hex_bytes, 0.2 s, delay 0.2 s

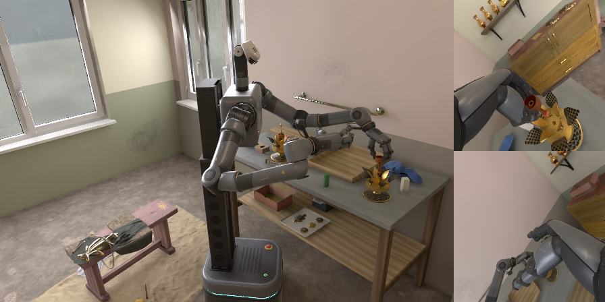R 367 477 1191, 37 6 93, 93 2 -37, 96, tips 17 -10 123, 28 100 125, 6 105 125, -18 104 121. L 661 718 1432, 11 99 -13, -57 17 80, 31, tips 17 -21 123, 26 -70 124, 6 -69 125, -14 -43 56. Base. Camera 933, -3 41 91, 100 7 0

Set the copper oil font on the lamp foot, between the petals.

800800800800800800000800800800800800800800800800800800800808818874800800800D43800800800800800800800800800800800800800800800
